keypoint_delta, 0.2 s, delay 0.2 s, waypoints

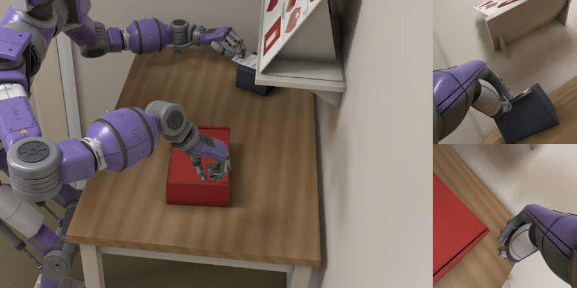R 26 970 1088, 1 100 0, 97 -1 25, 6, tips 15 37 124, 24 58 125, 6 58 125, -10 40 66. L 120 1030 1744, 77 56 -31, -52 83 21, 0, tips 15 -39 123, 24 -53 125, 6 -54 125, -10 -41 58. Base. Camera 1892, 3 63 78, 100 -4 0

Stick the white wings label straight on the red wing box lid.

R500500500499500500499500500t500500500i500499500m500500500r500500500 L486471508498503501498504501t501493498i499505498m499507497r500499499 B500500500
